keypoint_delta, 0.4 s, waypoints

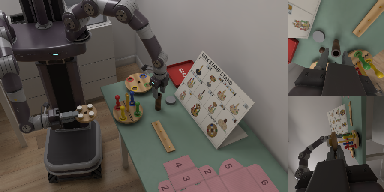R -318 1112 965, 97 0 24, 0 100 1, 11. L 72 1159 1159, 0 100 0, -69 0 -72, 46. Base. Camera 1279, 0 71 70, 100 0 0

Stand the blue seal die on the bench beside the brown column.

R500500499499510502499488502 L442469504504500503496500495 B500500500
